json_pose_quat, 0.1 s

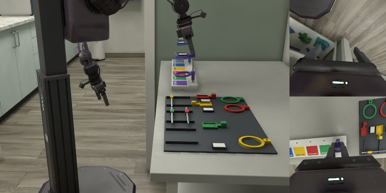R 466 -252 995, 24 -15 -96, -54 -84 0, 17. L 220 269 638, 30 0 -96, 0 100 0, 110. Base. Camera -431 -1476 1305, 44 83 -33, 88 -47 -1
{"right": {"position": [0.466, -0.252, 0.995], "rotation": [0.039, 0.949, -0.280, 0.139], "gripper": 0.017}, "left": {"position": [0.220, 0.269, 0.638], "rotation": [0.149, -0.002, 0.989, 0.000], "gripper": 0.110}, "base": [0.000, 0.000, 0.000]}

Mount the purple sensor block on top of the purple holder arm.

{"right": {"position": [0.466, -0.252, 0.987], "gripper": 0.000}, "left": {"position": [0.220, 0.269, 0.637]}}
